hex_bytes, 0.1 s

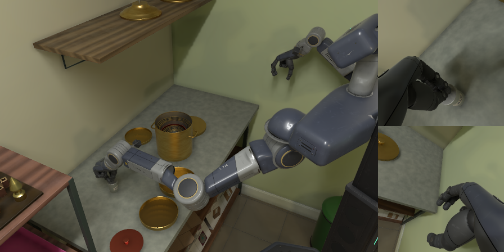R 428 681 1355, 0 100 0, -72 0 69, 54, tips 15 12 125, 24 81 125, 6 81 125, -10 40 66, -21 39 59. L -324 902 904, 0 100 1, 78 1 -63, 0, tips 15 -45 123, 25 -48 125, 5 -49 123, -10 -40 63, -21 -39 57. Base. Camera 970, -1 58 81, 100 1 0

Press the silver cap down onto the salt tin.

7F87FE80280080080070480080080080080080080080080080080080080080080080980182A8087F1802FFF80E7BB7C67F88227E57F98227E68008017F48038007F4800800800
